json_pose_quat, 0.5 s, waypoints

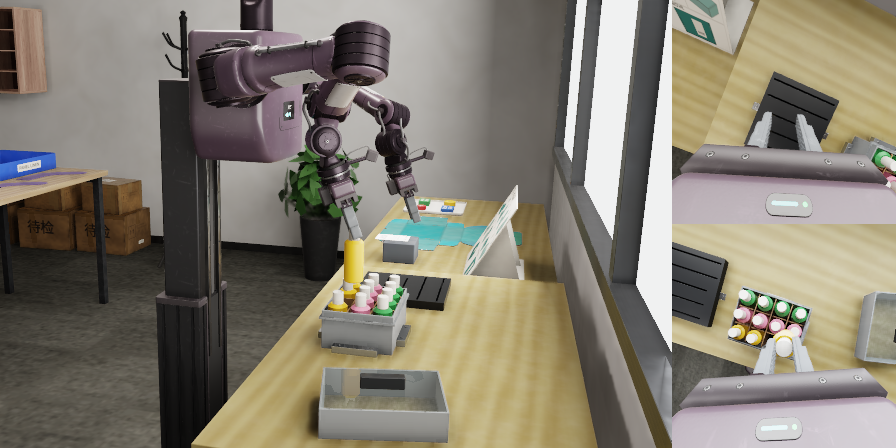R 296 -55 257, 31 13 -94, 40 -92 0, 23. L 368 364 207, 32 10 -94, 33 -95 1, 35. Base. Camera 621 -1544 624, -23 95 -23, 97 24 2
{"right": {"position": [0.296, -0.055, 0.257], "rotation": [0.034, -0.965, -0.199, -0.169], "gripper": 0.023}, "left": {"position": [0.368, 0.364, 0.207], "rotation": [0.025, -0.971, -0.163, -0.171], "gripper": 0.035}, "base": [0.000, 0.000, 0.000]}

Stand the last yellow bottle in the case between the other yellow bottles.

{"right": {"position": [0.261, -0.019, 0.212], "rotation": [0.040, -0.960, -0.223, -0.166], "gripper": 0.018}, "left": {"position": [0.368, 0.364, 0.208], "rotation": [0.027, -0.970, -0.168, -0.173]}}
